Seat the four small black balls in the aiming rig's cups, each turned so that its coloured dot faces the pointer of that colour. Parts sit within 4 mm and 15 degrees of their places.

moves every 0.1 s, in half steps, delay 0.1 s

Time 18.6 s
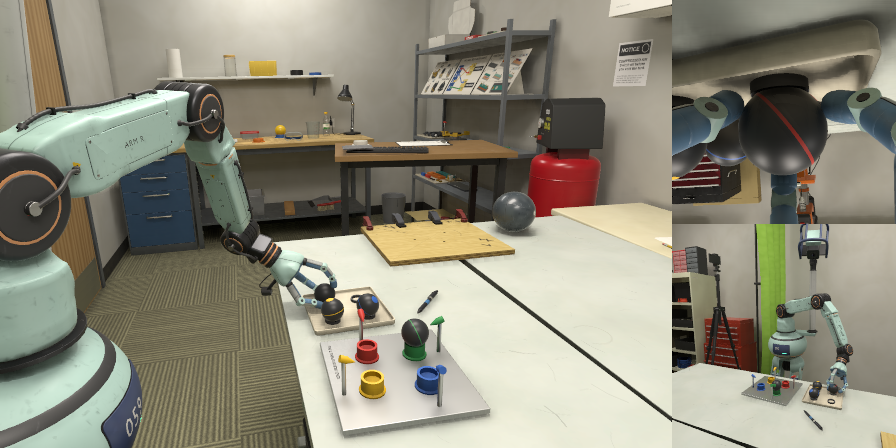C517 R489624497578563503534455582050t500465647i530517646m473515647e431510450

R500500500t500510497i488494496m511494495
hold
Rm510493496
R500496500
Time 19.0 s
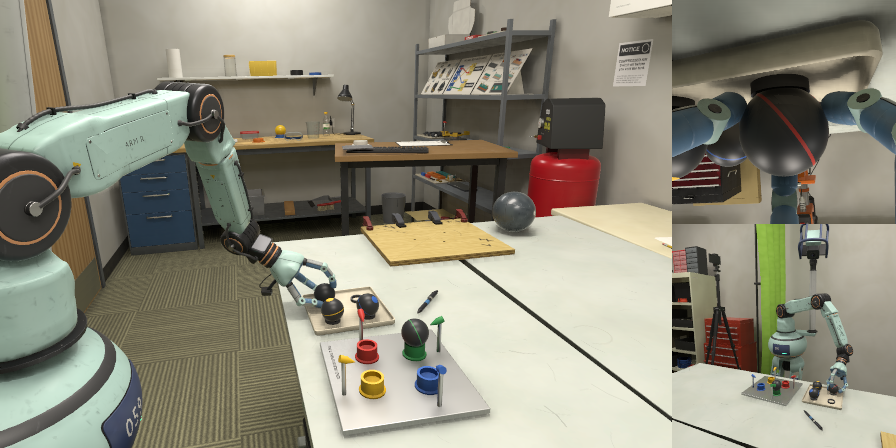C517 R489624497578563502534455582049t500466646i529517646m474515646e431510450

R500488500
R501470494506500499500
R503452484512498500500
R507440471522494503500
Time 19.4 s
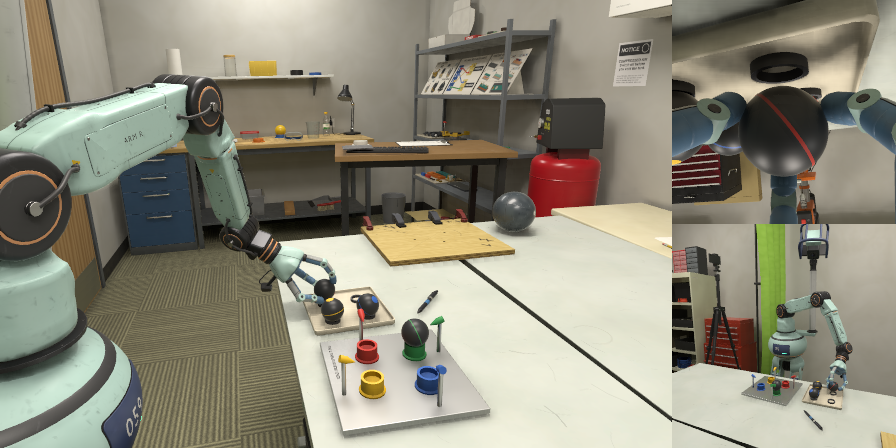C517 R489617496578562506533451580049t500466646i529517646m474515646e432503448

R513440459530492505500
R516446452533490507500
R519456446533490511500
R521464443532490513500i490493497m510495497
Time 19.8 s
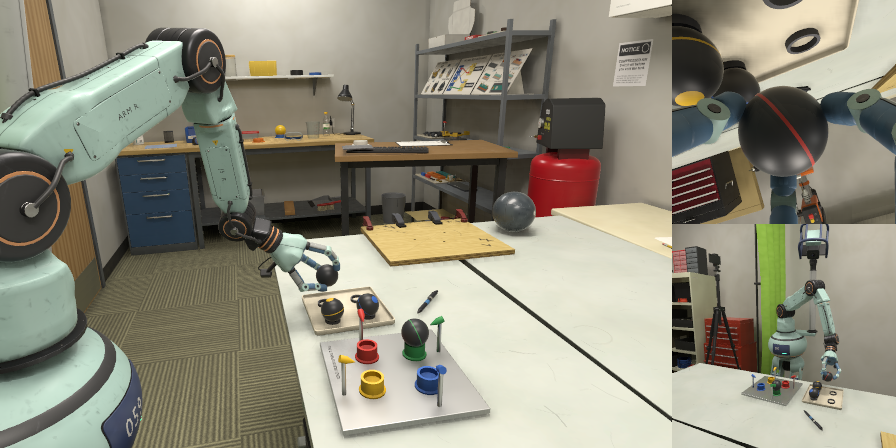C517 R492606486573563527531434569049t500466646i529517646m474515646e438485438

R523470443532490515500
R523476443531488519500
R523480443529488521500
R523484443527490522500
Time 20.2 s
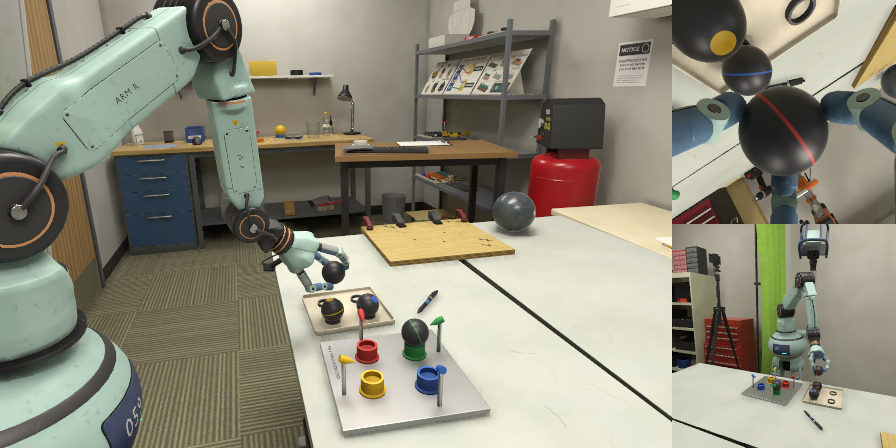C517 R496600474562563547535424555049t500466646i529516646m474515646e449476425

R525488443525488524500
R527490444524488526500
R527492444522488528500
R527496446520488527500
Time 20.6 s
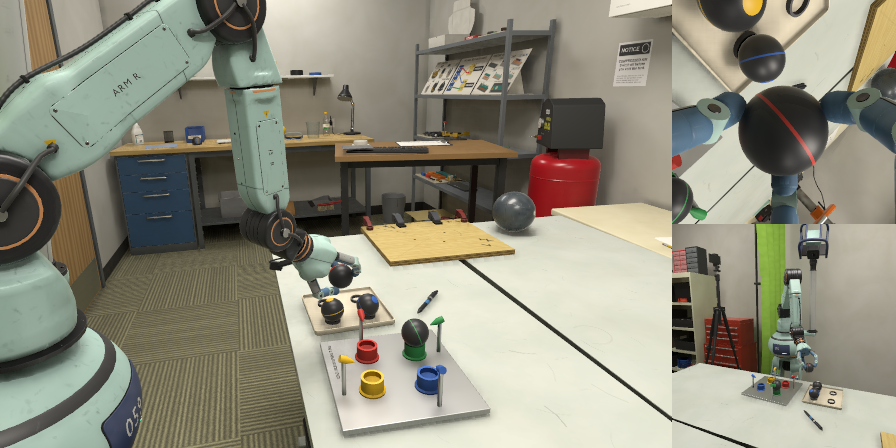C517 R501597461542563565548424543049t500466646i529516646m474515646e462472409

R525500445516490529500
R527502446513490530500
R529504448513488532500
R529508446511488534500
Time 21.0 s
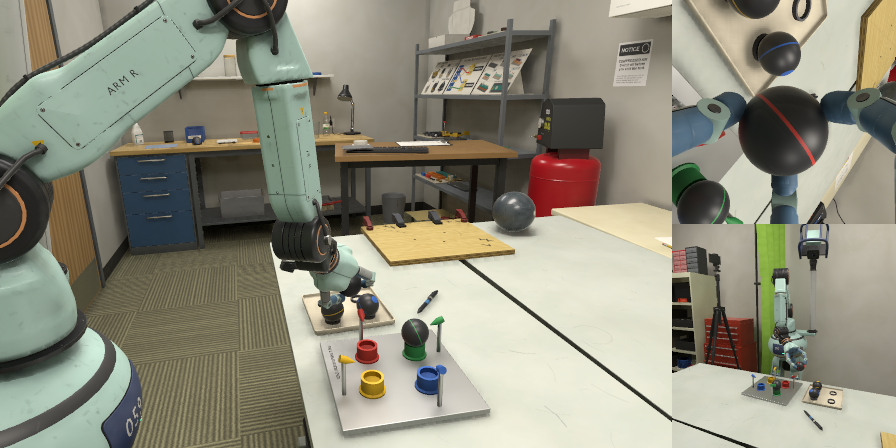C517 R505598450525563573561431539049t500466646i529516646m474515646e471473395

R529514446507488533500
R529520448503488535500
R528526450500488536500m509493497
R527534456498490536500
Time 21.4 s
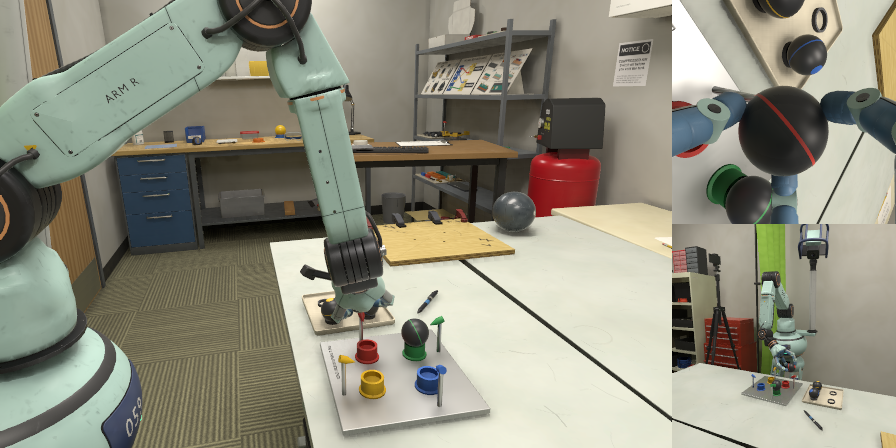C517 R509602439501564577573448543049t500466646i529516646m474515646e480479383

R522540463497490532500
R514536478497494520500
R505528493496498510500
R500516498
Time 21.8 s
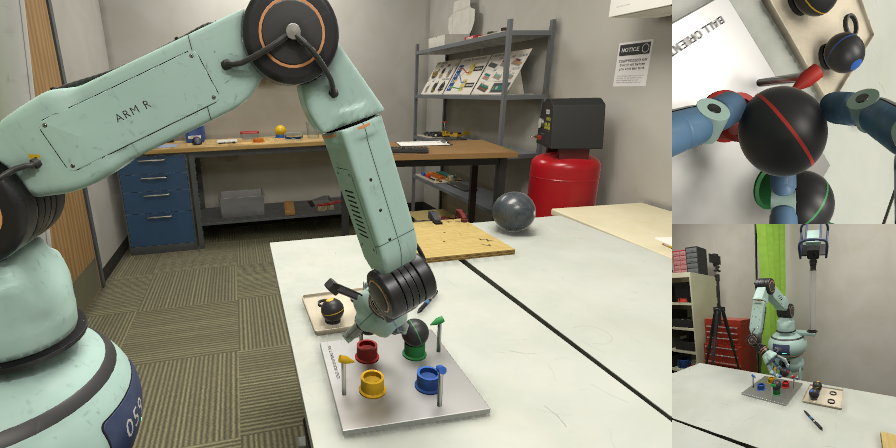C517 R512610433486565575579462548049t500466646i529516646m474515646e486489380

hold
hold
hold
R499512506500498502500
R498526512502496502500
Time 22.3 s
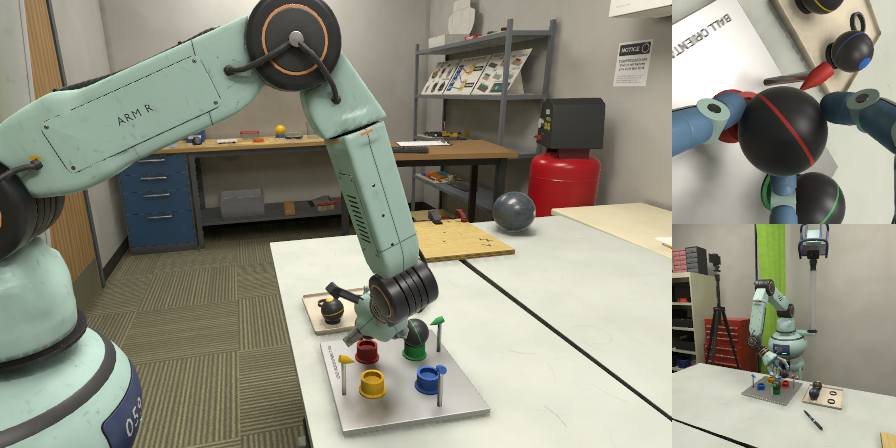C517 R512611433486565575579462548049t500466646i529516646m474515646e487490380

R498528512
R499524508500498500500
R499518504
R500510502
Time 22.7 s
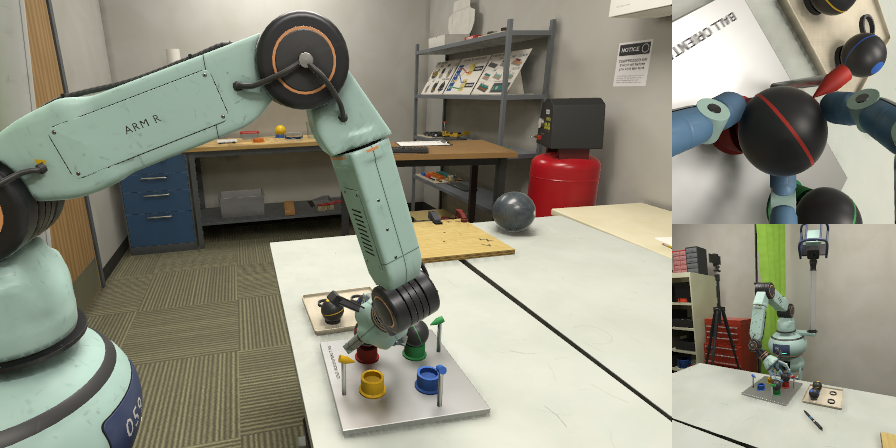C517 R512617435484565575578463550049t500466646i529516646m474515646e489496382

hold
hold
hold
Rt500505499i495496499m505497499
Rt500499500i499500500m500499500
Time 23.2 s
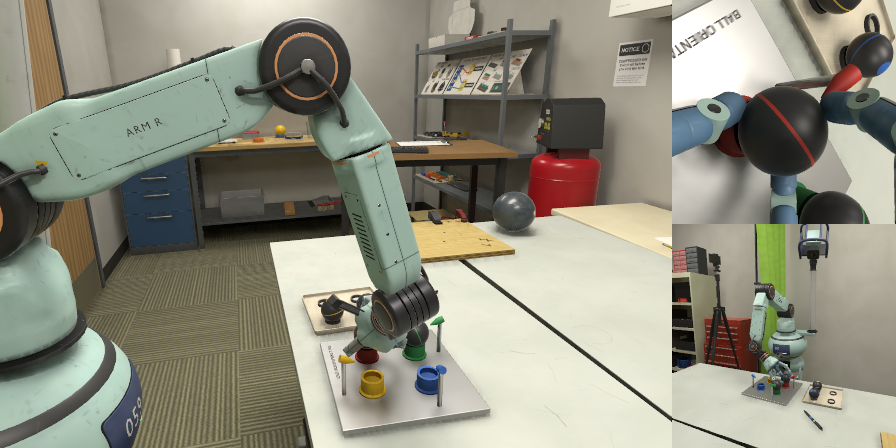C517 R512617435484565575578462549049t500466646i529516646m474515646e489496382

Rt500498500i502501500m498501500
Rt500496500i503502500m496502500
Rt500493500i505504500m491505500
hold
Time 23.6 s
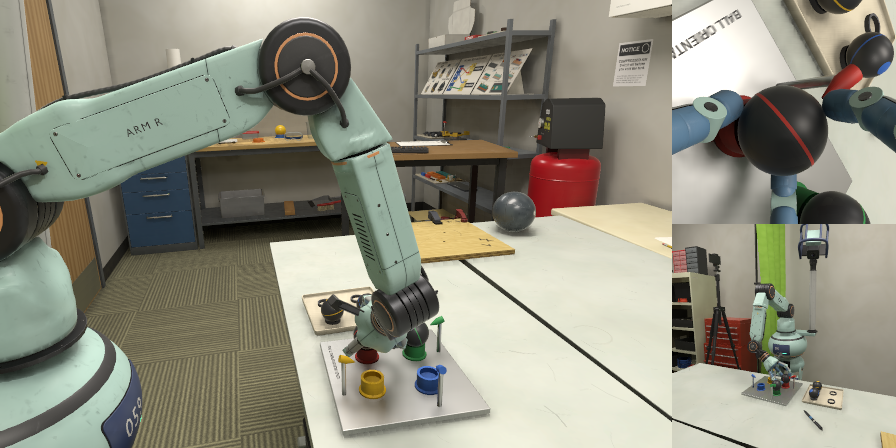C517 R512617435484565575578462549055t500462646i532517647m471516646e489496382

Rt500498500
hold
Rt500501500
hold
hold
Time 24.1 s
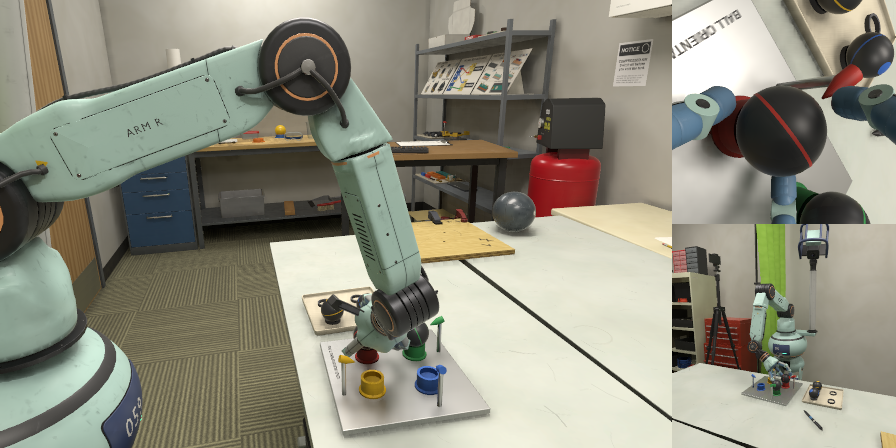C517 R512617435484565575578462549066t500459646i535520647m464520647e489496382

R500496498t500495500i505503500m495503500
R501490494
R500472490500506500500t500495500
R499454492500514500500
R495442507500526500500
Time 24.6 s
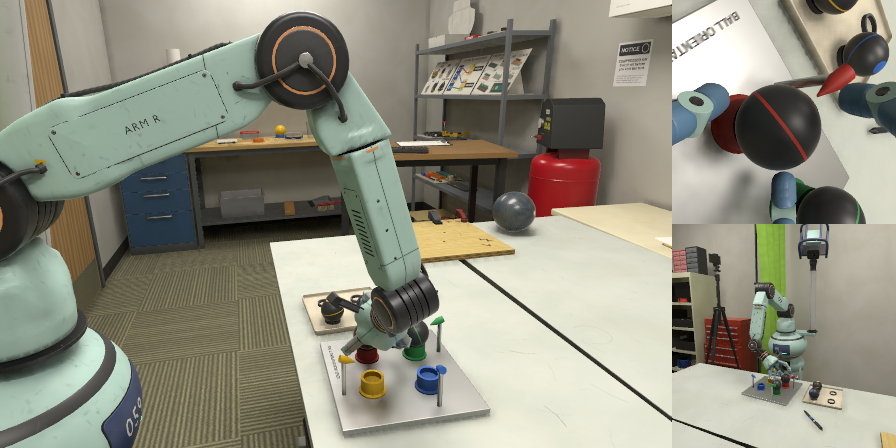C517 R512613434487565575580462547076t500454646i540523647m460523647e486490381

R490442523502538498500
R488452537502542498500
R487466543500542498500
R487476544500542498500
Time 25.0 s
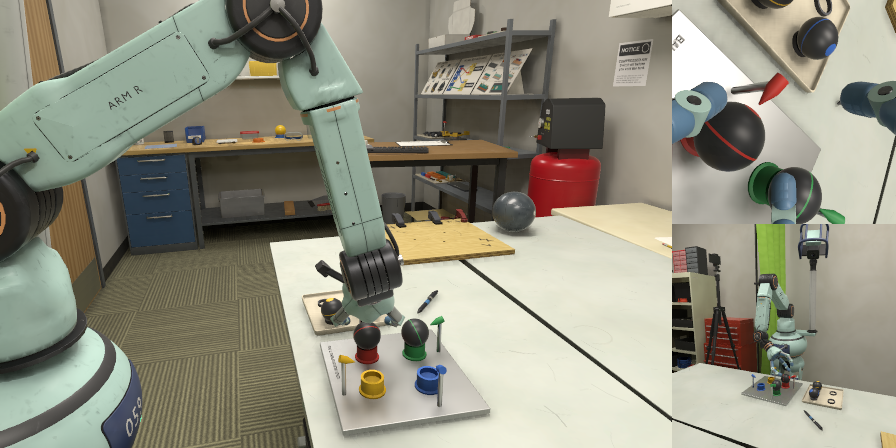C517 R511602440508564576589461523077t500453646i540523647m460523647e478477386

R487484546500540498500
R487490546500538498500
R489494547500538498500
R489498547500540498500
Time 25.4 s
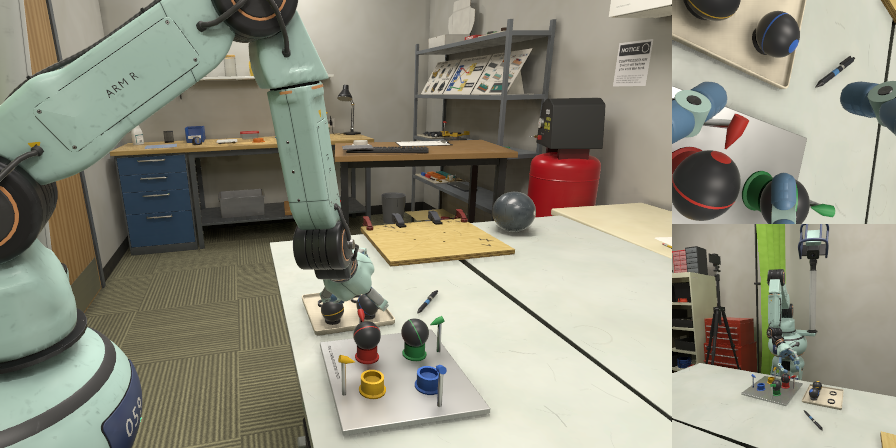C517 R509598450531564570592460495077t500453646i540523647m460523647e470473397

R489502547500540498500
R488506549498540498500
R488508549498538498500
R488512551498538498500
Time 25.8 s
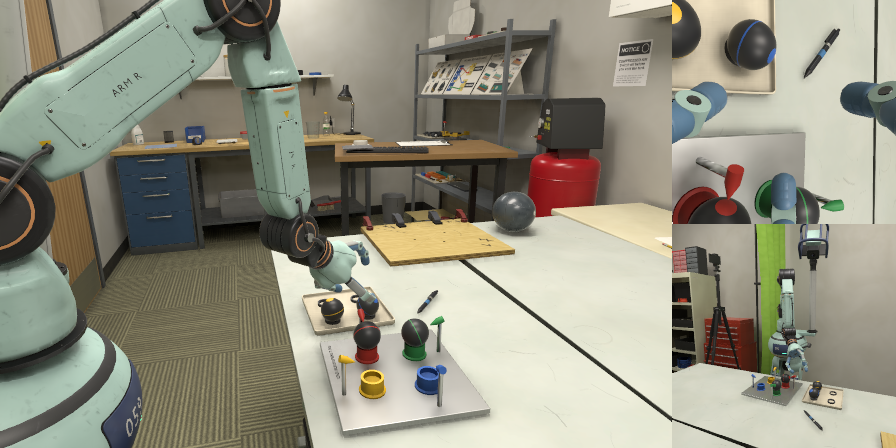C517 R507599460551564557586459470077t500453646i540523647m460523647e461474412

R490516551498540498500
R490522551498540498500
R492526553498540500500
R494528548498536500500
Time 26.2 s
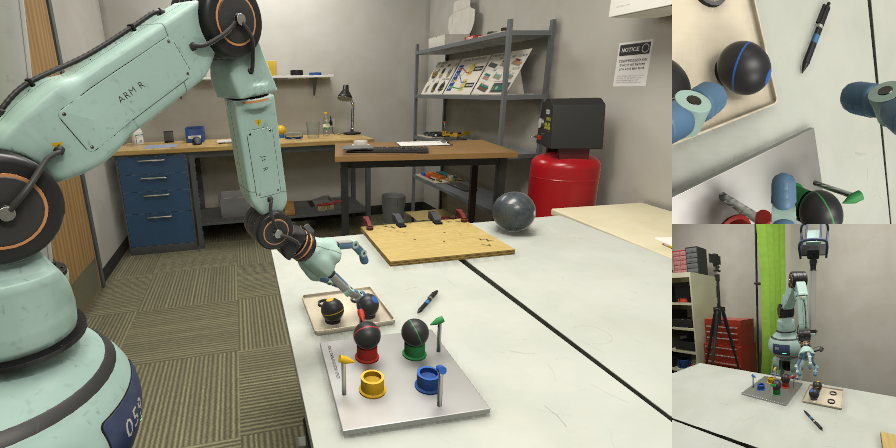C517 R505603470566564540573457447077t500453646i540523647m460523647e452480426

R497530542498530500500
R504526529498518500500
R508522515498510500500
R507512505500504500500
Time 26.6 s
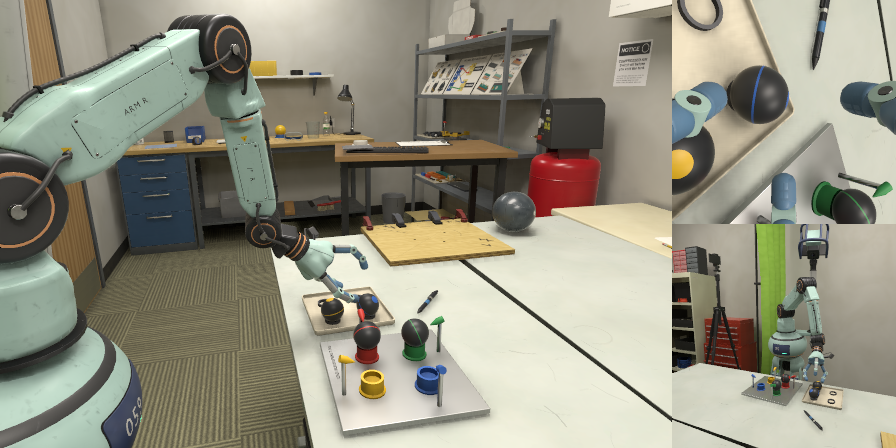C517 R506609478572564525562456435077t500453646i540523647m460523647e449487434

hold
hold
hold
R514524504t500505500i496497500m504498500
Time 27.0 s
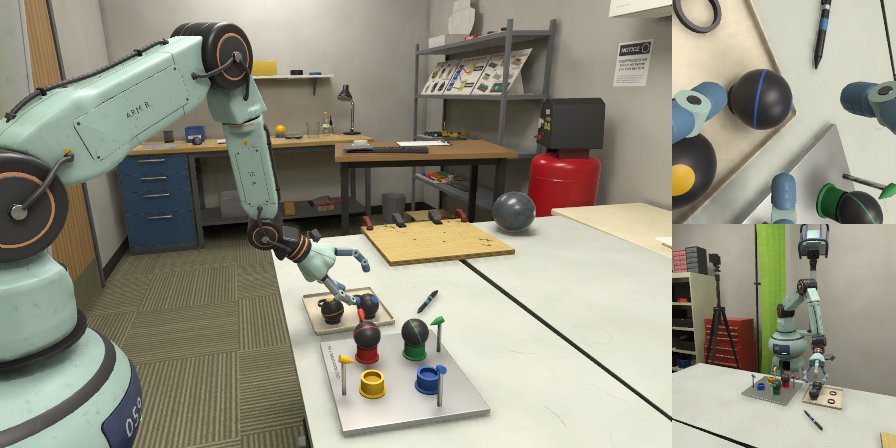C517 R506610478572564525561456434077t500453646i540523647m460523647e449488434

R527548508
R533556511498500500500t500505500i496497500m504498500
R531550511t500505500i496498500m504498500
R523536508t500505500i495498500m504498500
